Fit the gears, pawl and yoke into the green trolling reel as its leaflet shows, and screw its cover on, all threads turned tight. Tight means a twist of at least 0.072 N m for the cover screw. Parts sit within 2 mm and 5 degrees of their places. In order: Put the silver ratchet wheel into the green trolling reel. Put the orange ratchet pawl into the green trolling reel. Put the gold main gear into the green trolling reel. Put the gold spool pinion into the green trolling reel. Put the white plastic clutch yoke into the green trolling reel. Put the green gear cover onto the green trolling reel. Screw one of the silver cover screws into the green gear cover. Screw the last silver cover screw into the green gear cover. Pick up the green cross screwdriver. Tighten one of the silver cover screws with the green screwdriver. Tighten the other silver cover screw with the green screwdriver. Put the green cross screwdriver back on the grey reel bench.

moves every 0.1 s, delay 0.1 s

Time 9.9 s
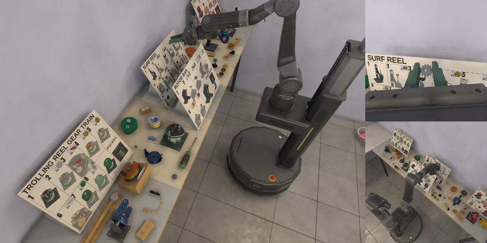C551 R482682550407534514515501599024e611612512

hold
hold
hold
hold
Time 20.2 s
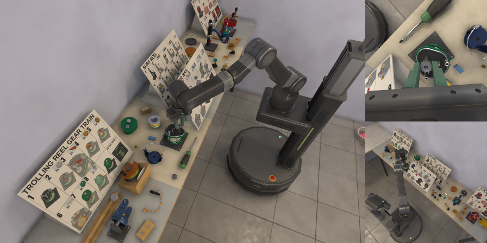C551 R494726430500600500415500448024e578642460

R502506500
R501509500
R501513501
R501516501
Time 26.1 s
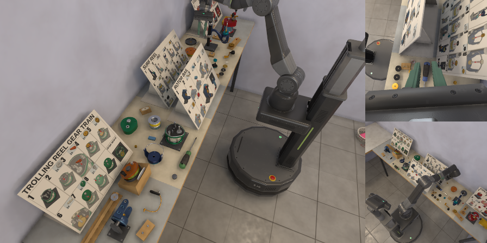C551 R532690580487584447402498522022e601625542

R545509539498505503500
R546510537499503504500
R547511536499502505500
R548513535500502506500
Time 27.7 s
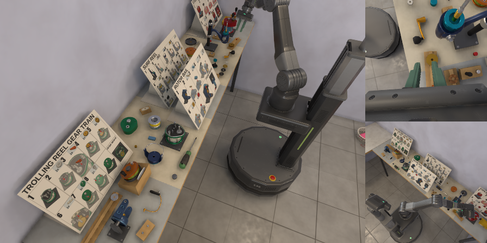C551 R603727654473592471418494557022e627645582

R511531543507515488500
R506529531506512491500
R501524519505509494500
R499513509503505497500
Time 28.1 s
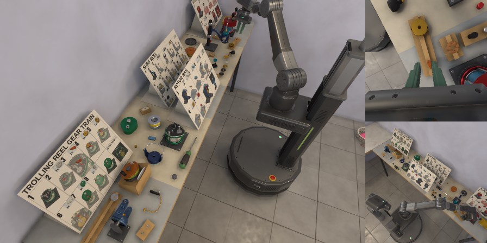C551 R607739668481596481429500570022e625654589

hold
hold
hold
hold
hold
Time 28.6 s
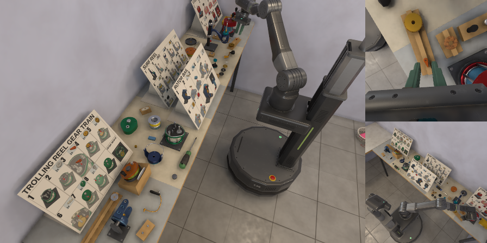C551 R606741669482597483431500572022e624656590

hold
R499499498
hold
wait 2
R499508496
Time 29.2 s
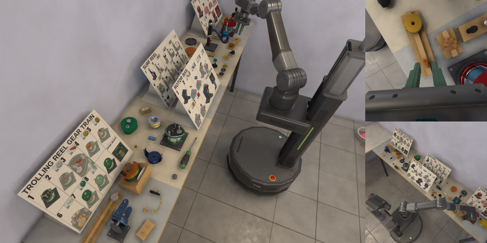C551 R606741669482597483431500572022e624656590

R497518493
R497520493
R498516495
R499510497
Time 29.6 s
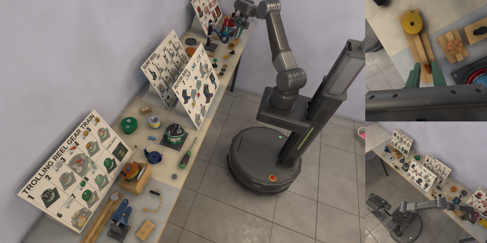C551 R605749667482597483431500572022e623657591

R500506498500500499500
R500503499
R500502499
hold
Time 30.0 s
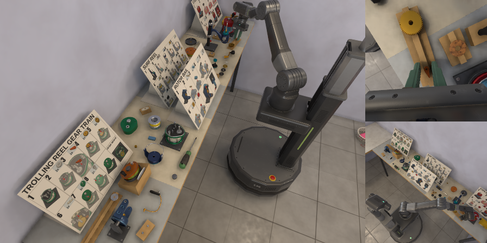C551 R604752667483597483431501572022e623658591

hold
hold
R500498499501500500478
hold
hold
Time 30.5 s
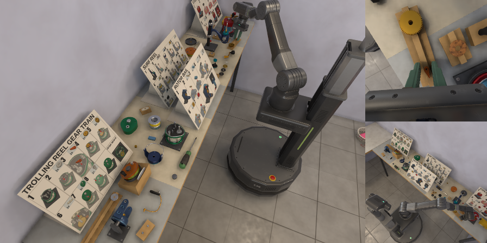C551 R604752667483597484431500572022e623658591

hold
hold
hold
R501494499
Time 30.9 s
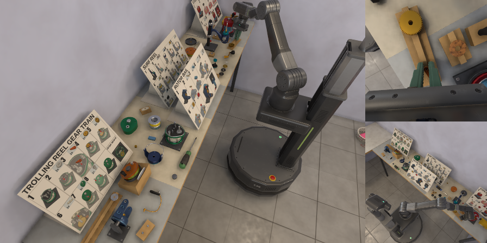C551 R604752667483597484431500572010e623658591

R501485499
R503475496503497497500
R507469490508492490500
R508467486512487485500
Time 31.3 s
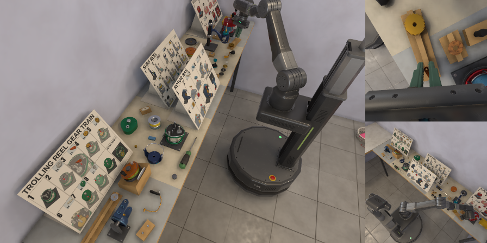C551 R606742665490599488427501568010e622651585

R506469484514482482500
R500470485514479482500
R492468486513477483500
R482466488511475484500
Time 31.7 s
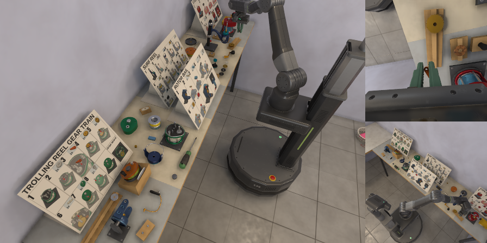C551 R606731660514599507413509548010e618639574

R470464489508474486500
R460464489504476488500
R453466489500480491500
R449470487497484494500
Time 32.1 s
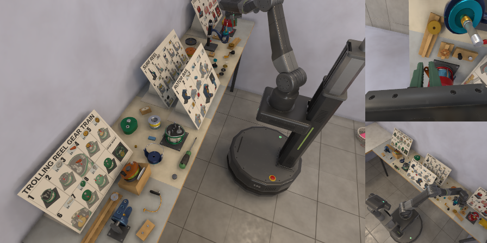C551 R591715655528593525404525514010e611632561

R448473485495486496500
R447476480493487497500
R447479475492488498500
R448482471491488499500
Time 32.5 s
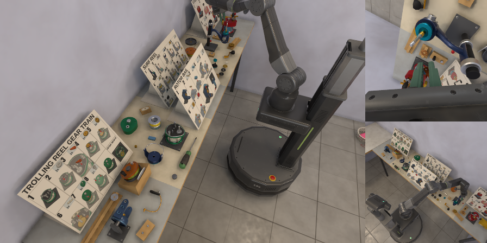C551 R564703647528594522406531488010e597636557

R450484467490488499500
R452487463491487499500
R454489460492486500500
R457490457492486500500
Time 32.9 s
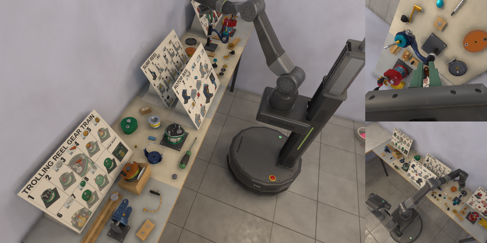C551 R544697634526595515410530468010e589641555

R459492455493486499500
R460495453495485499500
R462497450496485499500
R466498449497484499500
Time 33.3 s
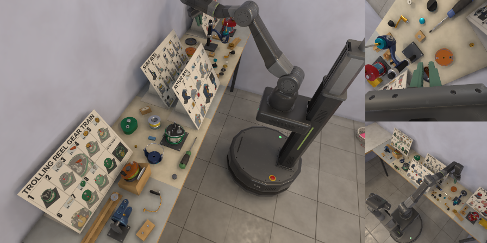C551 R525695614525596512421527445010e580643547

R468499448498484499500
R469501447499484500500
R470503447500484500500
R479503459500488500500
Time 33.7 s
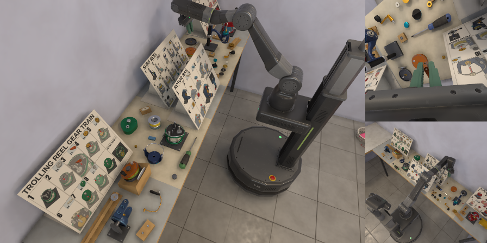C551 R508695588522596516440527425010e574640531

R491501481
hold
hold
R502499500500500500500
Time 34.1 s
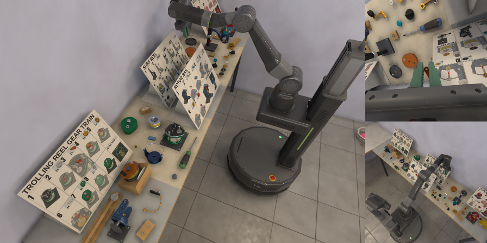C551 R506696583521596517443526422010e574640528

R495500487500496500500
R483502465501489500500
R475504449501485500500
R474505444501484501500
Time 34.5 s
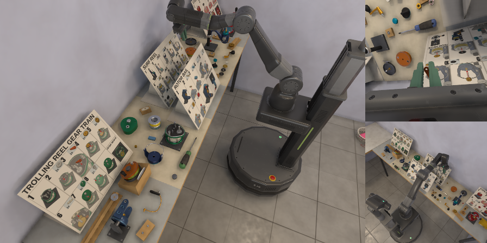C551 R499697570519596521454527415010e572639521

R474505445501484501500
R473504445500485502500
R473504445499486502500
R473503445499486502500
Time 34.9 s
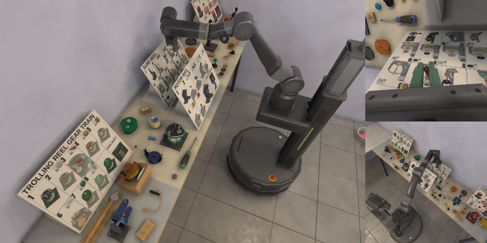C551 R488699548513596525472527408010e570640511

R474503445498486502500
R475503445498486501500
R477503444498487501500
R480504442497487501500
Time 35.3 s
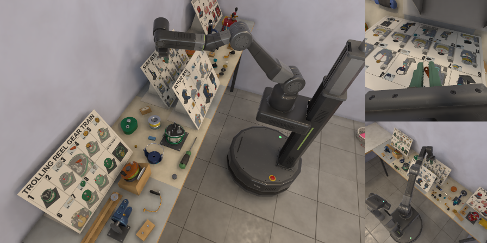C551 R475700524506597525493525403010e564646499

R484505441496487501500
R489506441496486500500
R494507440496486499500
R498508439496486498500
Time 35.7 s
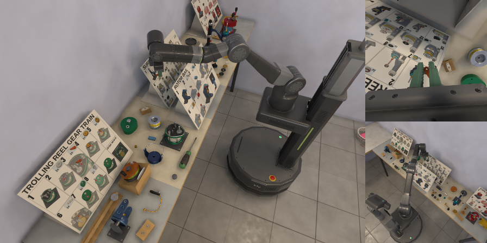C551 R468703497501598520513520403010e560653487

R504509440497486496500
R511510441497486495500
R519512443497486495500
R525512445497485494500
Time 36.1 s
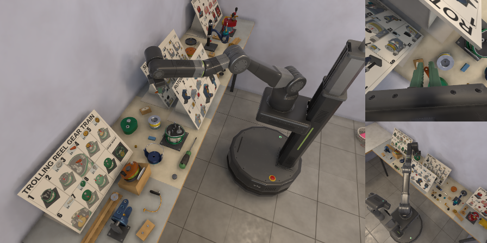C551 R470708470503599516535514407010e559660474

R531513449498485492500
R535516452498486491500
R540519457499487491500
R544522464499487491500
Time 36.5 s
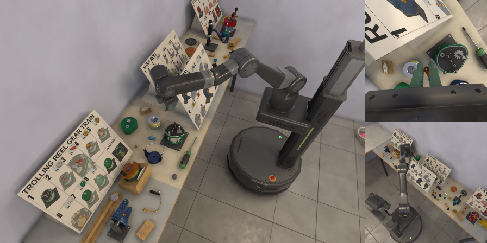C551 R483715447511598515556506417010e565656464

R536526475499490493500
R519529489500496496500
R506529498
R502524501
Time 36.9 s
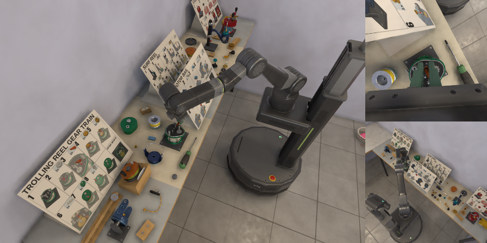C551 R495728437518597516565500424010e571652458

R501514501
hold
hold
hold
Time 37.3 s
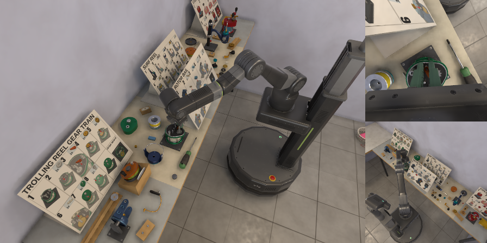C551 R495733438518597516565500424010e570654457

hold
hold
R502499502
hold
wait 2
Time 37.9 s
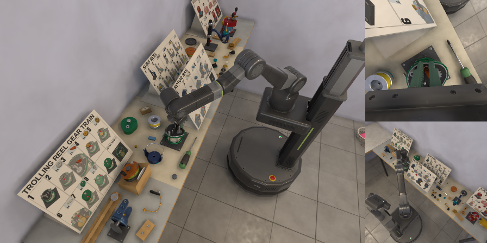C551 R496733438518597516565500424010e570654457

R502502501
R502505501499499500500
R502505501
R502503501
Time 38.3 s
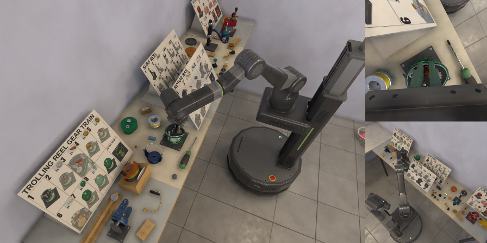C551 R496735438518597516566500425010e570654458

R501502500
R501502500
R501502500
R501502501
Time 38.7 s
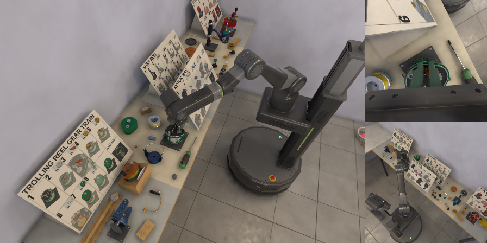C551 R496737438518597516566500425010e570654457

hold
hold
R501501501501500500510
R501501501501500500504
R501496500
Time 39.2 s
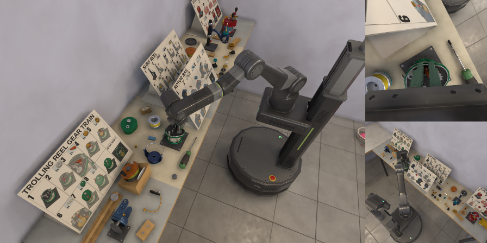C551 R496737438518597516566500425010e570654457

R499487498
R497476496
R496469496
R489466503498504502500
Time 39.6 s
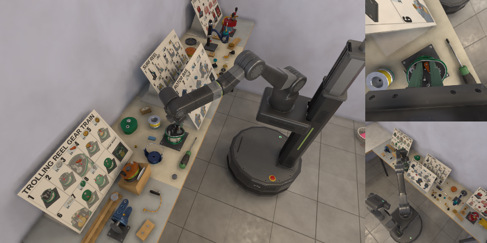C551 R494730437518597516566500425014e570655457

R477466515495510505500
R468470528492516507500
R465476538491520508500
R466480545491522508500
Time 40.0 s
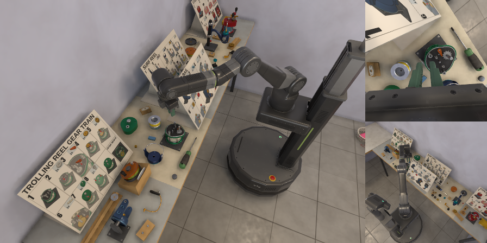C551 R483716445512599505551498414014e567654463

R470482549490522507500
R476483552490522506500
R483483555491522505500
R490485556491522503500
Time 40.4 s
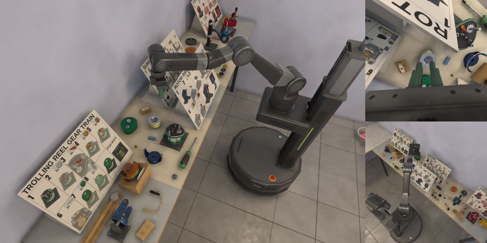C551 R470709468501599488520488403014e563652479

R496486558490522501500
R503488559490522500500
R510488558490522499500
R517490557490522497500
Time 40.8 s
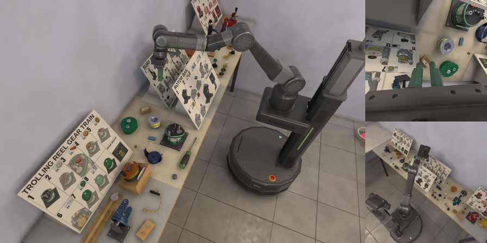C551 R470703494493596474486474405014e566645495

R521492556490522497500
R524493555491523497500
R527493554491523497500
R528494553491523497500
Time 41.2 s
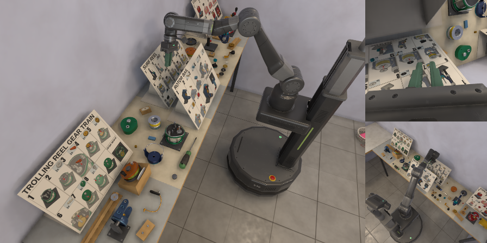C551 R481700521485591462449460423014e578633513

R529495553492523497500
R531496553492524498500
R533497552493524499500
R526497539495518499500
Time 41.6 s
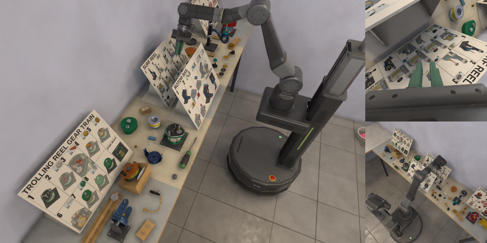C551 R495698545473587459425454453014e590625524

R512498517498509499500
hold
hold
hold
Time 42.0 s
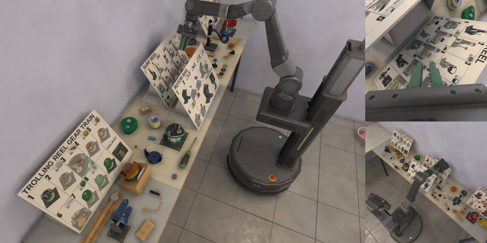C551 R498698549470586459421454460014e593624525

hold
hold
R501500499
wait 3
R516499521497510500540
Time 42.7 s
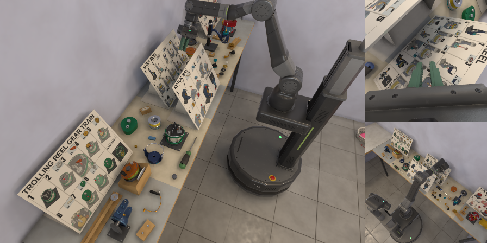C551 R498698549470586459421454460014e592624525

R532499542494521500500
R540498550493525501500
R540499547494525501500
R541500545494524501500
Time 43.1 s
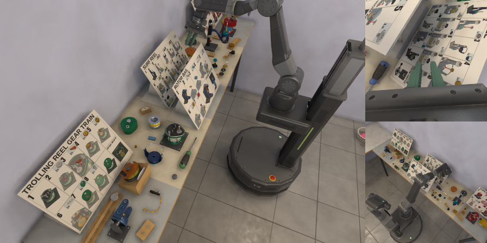C551 R511698566458583463414451489039e605619530

R543501543494524501500
R546502541494524502500
R548502538494524502500
R549503537494524502500
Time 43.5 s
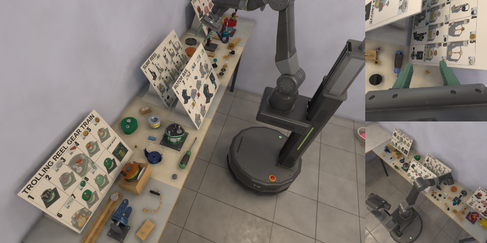C551 R528699583445579472417449522054e615615532

R550505536494525502500
R551507534494526502500
R551508533493527503500
R550511533492528503500
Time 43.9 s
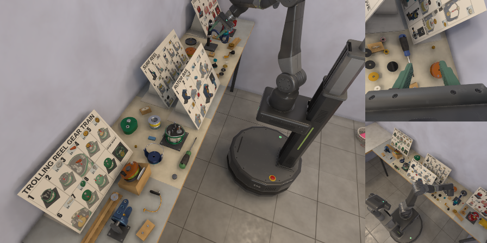C551 R551701599434574488434450556054e627612533

R550514534491528503500
R547517533489529502500
R543520533488529502500
R539523533488529503500
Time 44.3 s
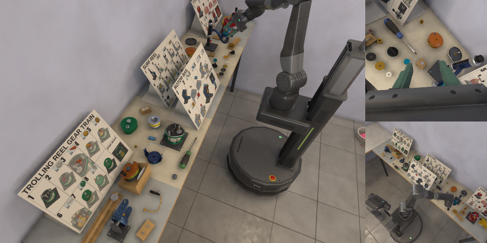C551 R575709616430570510474461588054e635612537

R536525534487528503500
R533529533486528503500
R531531533486528504500
R527533532486526504500
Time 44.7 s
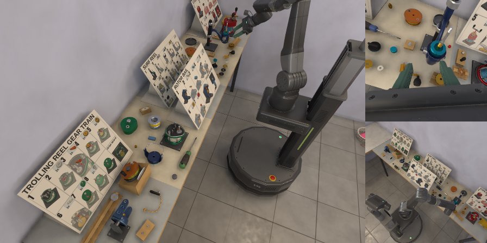C551 R590719630433570524511478597054e637615545

R522534529488523504500
R512531522491517503500
R504525515494511502500
R500514508498506500500
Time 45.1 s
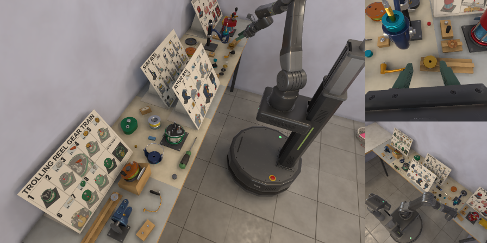C551 R599734642438571533545498590054e638622559

R500504502500502500500
R500499499500500500500
hold
hold
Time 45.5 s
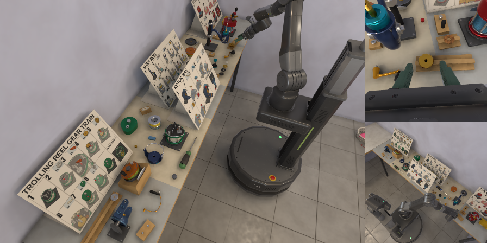C551 R600738645439572534549500587054e637625562

hold
hold
R500499498
R499498498
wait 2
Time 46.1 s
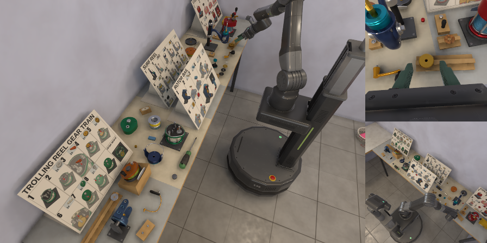C551 R599738645439572534549500587054e637624562

hold
R489512504
R479524509
R481527509
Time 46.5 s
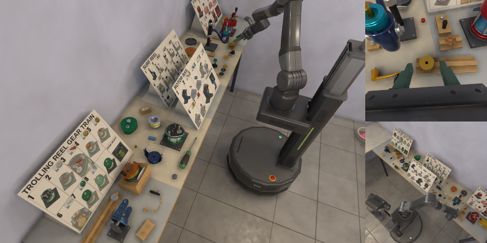C551 R595743647439572534549500587054e634628567

R488521506
R494513502
R498507501
R499504500
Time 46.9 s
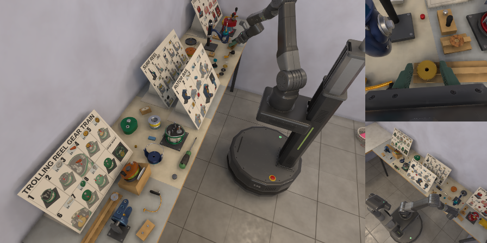C551 R591750649439572534549500587054e632632571

R500502499
hold
R501500499
hold
R500499499
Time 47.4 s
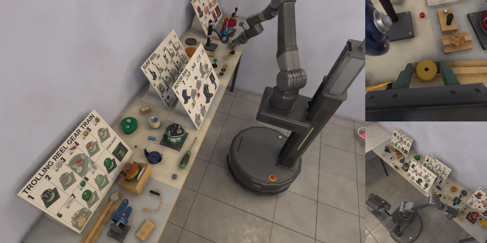C551 R591751649439572534549500587054e632633572

R500499499501500500460
R500499499501500500460
R500499499500500500460
R500499499500500500460
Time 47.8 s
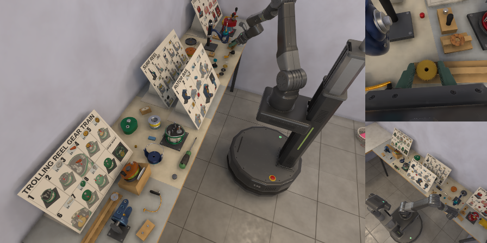C551 R591751649439572534549500587040e632633572

R500499499500500500490
R501499499500500500490
R501497499500500500490
R500489499
R501480497
R509471488502502498500
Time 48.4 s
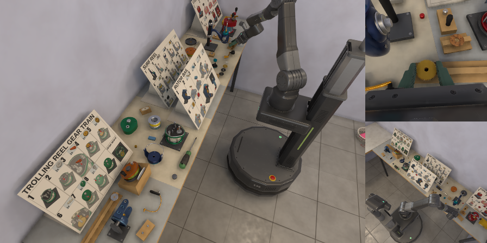C551 R591748649440572534549500587040e632631569

R516465477503504497500
R515463464505506497500
R510465456508506497500
R498467452510504500500
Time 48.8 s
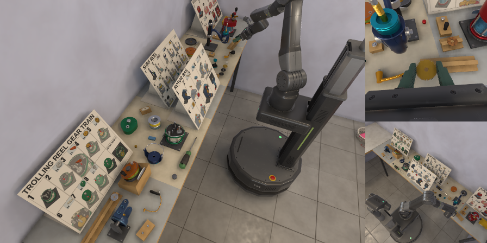C551 R596735640444572541554494584040e635620555

R486468452510502502500
R476469455510501503500
R469470457509499505500
R465471458508498506500
